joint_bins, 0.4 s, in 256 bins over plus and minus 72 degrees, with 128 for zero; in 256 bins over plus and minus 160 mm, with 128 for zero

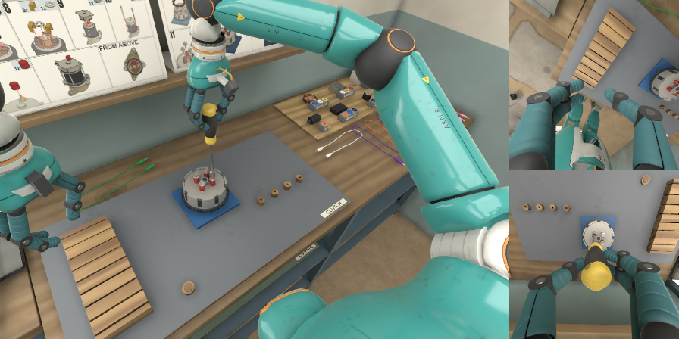R joints 125 47 -88 67 -67 96 131, 563 -118 319, 2 0 -100, -9 100 -1, 23, tips 0 -21 145, 12 21 146, -12 19 147. L joints 99 64 -54 97 -79 109 -2, 478 209 293, 0 0 -100, 50 -87 0, 30, tips 0 24 145, 12 -23 147, -12 -23 147. Torso joints 456. Base. Camera 130 133 692, 50 -47 -73, -60 -79 9

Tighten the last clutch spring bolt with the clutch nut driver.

131 128 123 129 131 126 180 17 128 128 128 128 128 128 128 128 128 128 128 128 128 128 128 128 60 128 128 128 128 128 128 128 128 128 128 128 128 128
